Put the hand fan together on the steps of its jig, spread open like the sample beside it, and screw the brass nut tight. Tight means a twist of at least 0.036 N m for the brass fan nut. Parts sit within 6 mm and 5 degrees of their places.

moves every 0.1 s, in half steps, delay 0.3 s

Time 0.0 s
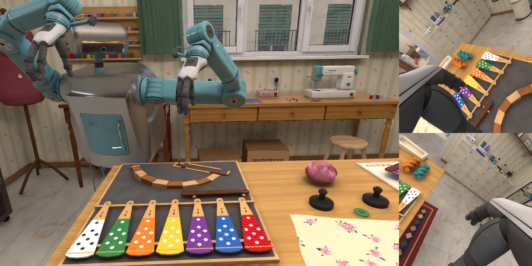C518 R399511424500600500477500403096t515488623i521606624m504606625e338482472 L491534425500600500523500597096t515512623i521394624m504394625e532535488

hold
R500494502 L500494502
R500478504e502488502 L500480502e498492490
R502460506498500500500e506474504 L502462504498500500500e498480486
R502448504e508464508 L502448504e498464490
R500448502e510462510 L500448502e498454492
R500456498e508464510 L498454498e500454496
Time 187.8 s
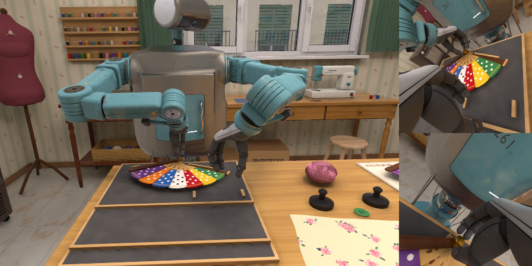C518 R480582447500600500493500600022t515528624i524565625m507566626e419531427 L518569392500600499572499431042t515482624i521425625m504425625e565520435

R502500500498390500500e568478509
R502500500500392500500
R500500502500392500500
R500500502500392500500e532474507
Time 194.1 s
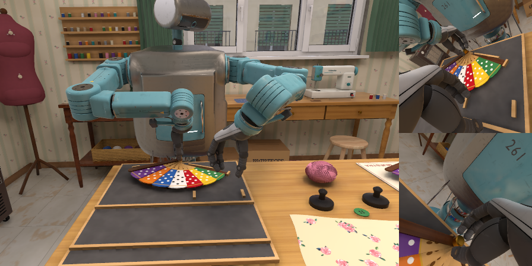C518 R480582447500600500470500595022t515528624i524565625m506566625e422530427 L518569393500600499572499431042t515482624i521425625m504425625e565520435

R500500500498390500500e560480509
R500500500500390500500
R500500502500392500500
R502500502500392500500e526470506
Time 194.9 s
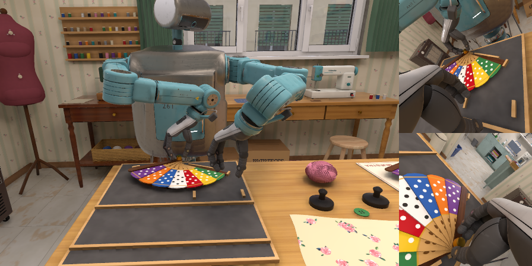C518 R481581447500600500403500476023t515528624i524566625m506566625e442521429 L518569392500600499572499431042t515482624i521425625m504425625e565520435

hold
Rt500503500i500497500m500497500
R500500500500500500500t500504500i500496500m500496500
Rt500504500m500496500
Rt500504500i500496500m500496500
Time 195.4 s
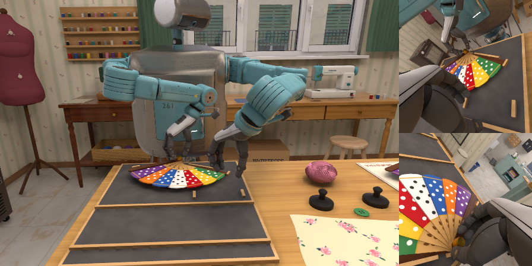C518 R481581447500600500408500461023t515528624i524566625m506566625e443519429 L518569393500600499572499431042t515482624i521425625m504425625e565520435

Rt500503500i500496500m500496500
Rt500501500i500496500m500501500
Rt500498500i500496500m500501500
Ri500495500
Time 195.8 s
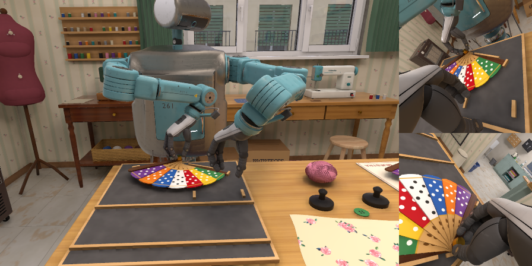C518 R481581447500600500408500461014t515532624i524561625m506561625e443519429 L518569393500600499572499431042t515482624i521425625m504425625e565520435

Rt500504499i499500499m500498499
Rt500507499i499499499m500496499
Rt500506499i499500499m500497499
R500502500i500498499
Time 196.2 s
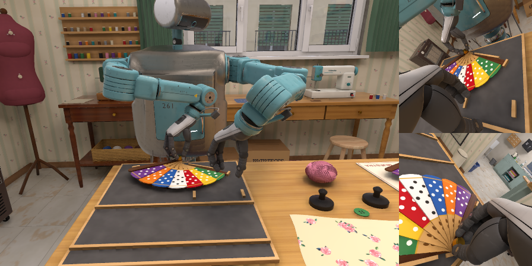C518 R481581447500600500408500461014t515531624i524557626m506562625e443518429 L518569392500600499572499431042t515482624i521425625m504425625e565520435

R500502500500514500500t500505498m500497499
R500502498500554500500
R500502498500590500500
R500502498500606500500t501505499e478524496
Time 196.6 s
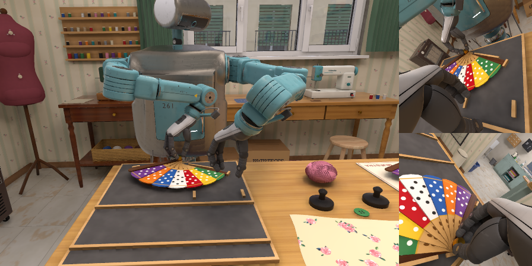C518 R481582447500600500408500462011t515533624i524558625m506561625e443519429 L518569393500600499572499431042t515482624i521425625m504425625e565520435

R500502500500610500500m500496498
R500502500500610500500
R500502500500610500500m499495498e444518489
R500502500500612500500t502504499
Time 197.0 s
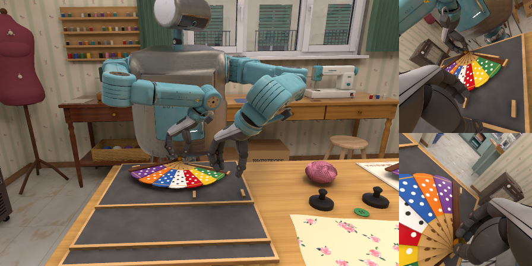C518 R481582447500600500403500525010t514534624i524557624m507562625e438524428 L517569393500600499572499431042t515482624i521425625m504425625e565520435

R500502498500612498500e420514493
R500502498500610498500
R500502500500610498500e406510502
R502502498500612498500i499499500
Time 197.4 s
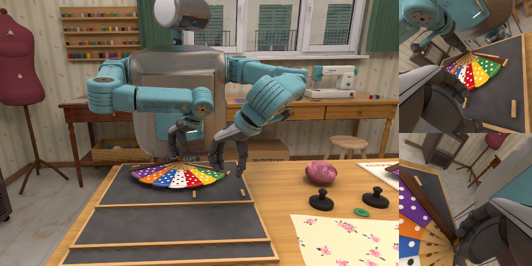C518 R480582447499600500451500587010t515535624i524557624m506562625e425528426 L518569392500600499572499431042t515482624i521425625m504425625e565520435

R502502498500612498500
R502502498500610498500e404496518
R502502498500608498500
R500502496500604498500
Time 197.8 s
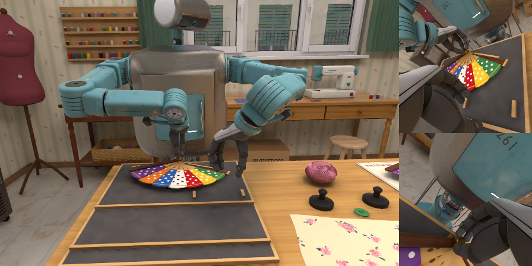C518 R480581447499600499529501596009t515535623i524558624m506562625e404529428 L517569393500600499572499431042t515482624i521425625m504425625e565520435

R500502498500600498500i499497499e440498525
R500504500500596498500e453538529
R500504500500594498500e471580535
R500502496498572498500
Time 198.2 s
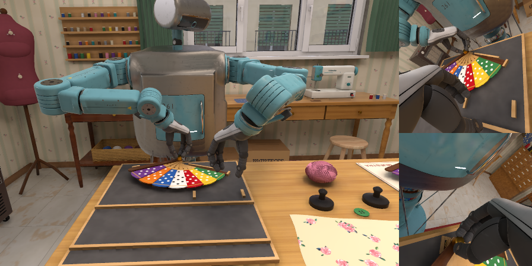C518 R480581447499600500588501548009t515535623i524559625m506559624e388527432 L518569393500600499572499431042t515482624i521425625m504425625e565520435

R500502496498536498500
R500502496
Ri500499500m500499500
hold
